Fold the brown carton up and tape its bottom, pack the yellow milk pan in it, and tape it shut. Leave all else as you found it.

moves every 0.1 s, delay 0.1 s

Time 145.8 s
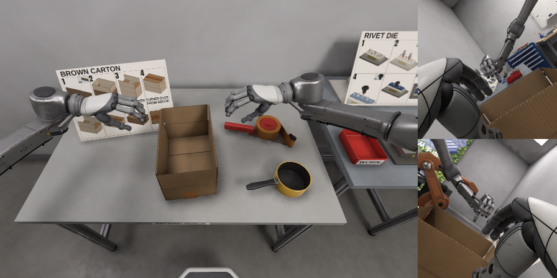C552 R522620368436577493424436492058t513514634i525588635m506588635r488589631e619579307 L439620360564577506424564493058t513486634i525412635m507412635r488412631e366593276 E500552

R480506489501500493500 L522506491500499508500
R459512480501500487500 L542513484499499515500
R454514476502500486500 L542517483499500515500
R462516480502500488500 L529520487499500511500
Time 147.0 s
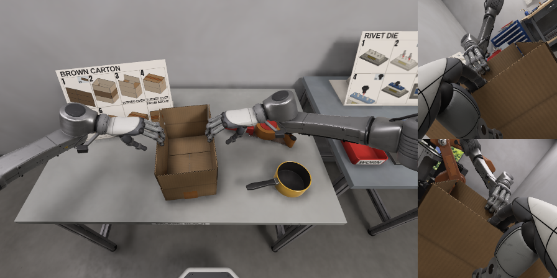C552 R510640359453588495412453491059t512513634i525589635m506589635r488589631e613582311 L449640353547588505412547491060t512486634i525411635m506411635r488411631e367595276 E500552

R523503501 L478503498
R513502501 L488502499
R491497499i499496500r500496500 L511497501i499504500m500504499
R471491497i499495500m500495499 L530490502i499505500r500504500
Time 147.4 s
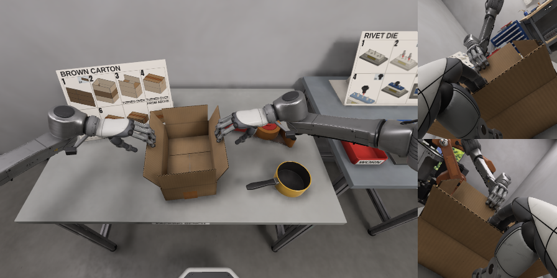C552 R517641360453588495412453491062t512513634i525592635m506592636r488592631e617582308 L442641352547588505412547491062t512487634i525408635m507408636r488408632e365594274 E500552

R469479496i499495500r500496500 L532478502m500504499
R479468497i500498500m500499500 L522468501
R496462498i500501500r500501500 L506462499i500499500m500499500r500499500
R509463498 L492462497
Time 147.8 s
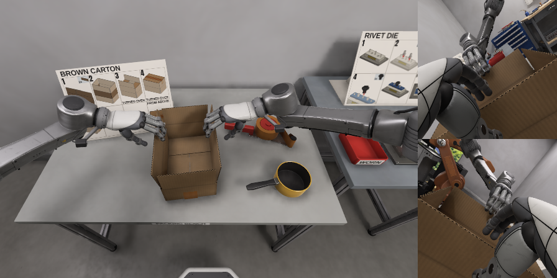C552 R506632359454589495412453491058t512513634i524587635m506588635r489588631e614578312 L453632353546588505412547491058t512487634i524413635m507413635r488412632e366592278 E500552

R518467500m500501500 L483467497
R520473501 L481473497
R514484501 L488485498
L496494499
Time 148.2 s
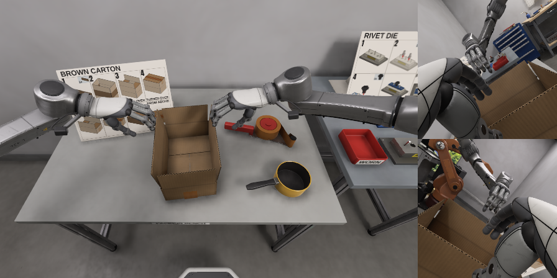C552 R513619360454588496412453491059t512513634i524588635m506589635r488589631e619569311 L446619353547588505412547491059t512487634i524412635m507411635r488411632e361584277 E500552

hold
hold
R514498500500511498500t500501500i500498500m500498500r500498500 L490496502500493498500
R528497502500521495500t501505500i500495500m500495500r500495500 L479492505501487496500
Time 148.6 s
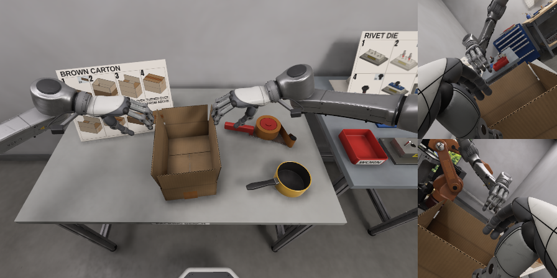C552 R514619360454588496412453492059t512513634i524588635m506589635r488589631e620568310 L446619353547588505412547490059t512487634i524412635m507411635r488411632e360583276 E500552

R534496501500526494500t501508500i500492500m500492500r500491500 L473489504502484495500e491505474
R533497501499527494500t502510500i500490500m500490500r500490500 L473489505502484494500e492506474
R531500502498527494500t502511500i500489500m500489500r500489500 L474491507502484494500e493504476
R529502502498526494500t500504499i500497500m500499500r500495500 L475493507501485495500e495504479
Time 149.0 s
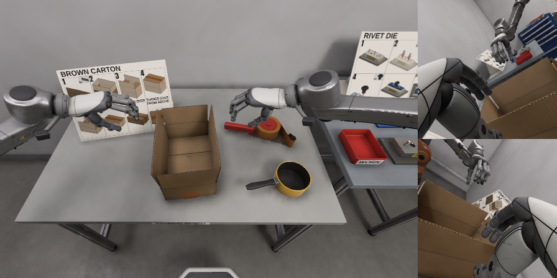C551 R526618362462592509411460523044t514520634i524580635m506581635r488581631e632559301 L435615356551585517419553474059t512487634i524412635m507411635r488411632e356583266 E500552

R528502500498526494500t501519495i499490497m500495498r500496500 L484495505501491497500e497502487
R528502498497526494500t500501500i500498500m500498500 Le500502497
R527503496497526495500i501500500m500500501
R526504496496526495500t500510498i500493499m500496500
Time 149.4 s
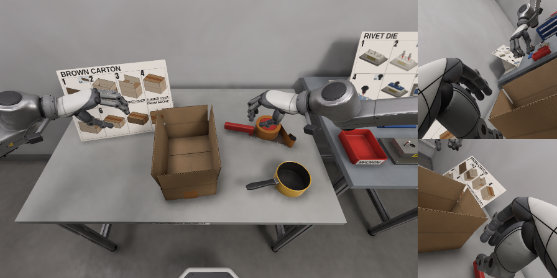C552 R540620363476595518426470560024t516533633i524571635m506574635r489574631e636543297 L429613359552582525426558464059t512487634i524412635m507411635r488411632e354584260 E500552

R525506494495526495500t500498500i500501500m500499500
R524507493495527495500t500506499i500497500m500497499e491479506
R523509492495527496500t499492502i501505501m500500501e495495504
R522511490494526496500e500505502
